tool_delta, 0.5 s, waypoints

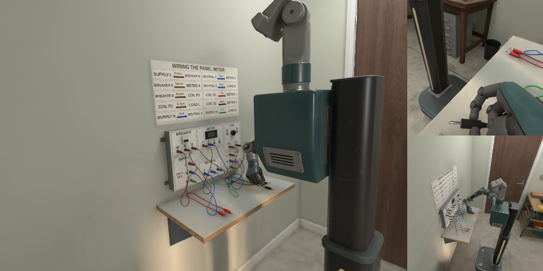R 289 444 1046, 41 88 -24, -57 4 -82, 1, tips 16 35 107, 24 55 108, 7 45 62, -10 42 55, -22 42 50. Base. Camera 474, -1 15 99, 100 6 0

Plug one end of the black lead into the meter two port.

R521506447540480470499t505512493i496489493m500500501r500502500l500500501 B500500500
